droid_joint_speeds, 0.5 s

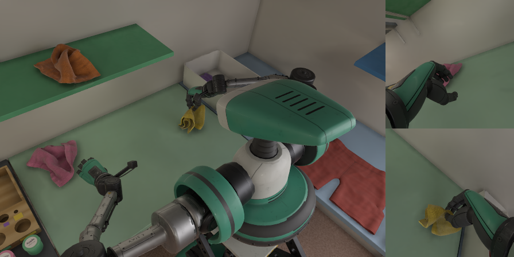R joints 98 61 -92 121 54 -69 65, 518 -173 137, 2 1 -100, 100 4 2, 4, tips 15 40 123, 21 60 125, 4 59 125, -12 54 122, -28 55 109. L joints 1 98 -22 131 -7 -40 120, 501 317 92, 47 -15 -87, -87 -24 -43, 38, tips 15 -20 124, 21 -73 126, 4 -73 126, -13 -74 122, -28 -76 109. Torso joints 213. Base. Camera -160 515 1015, 48 -50 -72, -65 -76 9

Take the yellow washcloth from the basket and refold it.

[0.15, -0.01, 0.06, 0.00, 0.19, -0.01, -0.18, 1.00, 0.000, 0.000, 0.000, 0.000, 0.000, 0.000, 0.000, 0.000, 0.000, 0.000, 0.000, 0.000, 0.000, 0.000, 0.000, 0.02, -0.63, 0.28, 0.14, 0.69, -0.05, -0.61, 0.63, 0.000, -0.002, 0.000, 0.000, 0.002, 0.000, 0.000, 0.002, 0.000, 0.000, 0.000, 0.000, 0.000, 0.000, 0.000, 0.003, 0.000, 0.000, 0.000]
